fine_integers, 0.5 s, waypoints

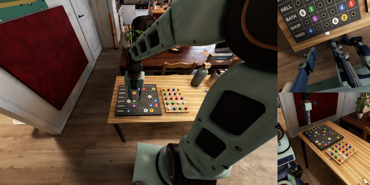R 342 208 1069, 0 1 -100, 5 -100 -1, 43. Base. Camera -4 144 1535, 64 8 -77, 12 -99 0
34179,20839,106879,-31325,-753,71,4263,0,0,0

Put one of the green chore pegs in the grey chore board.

43022,3657,100394,-31354,-1811,81,3642,-6,-6,0
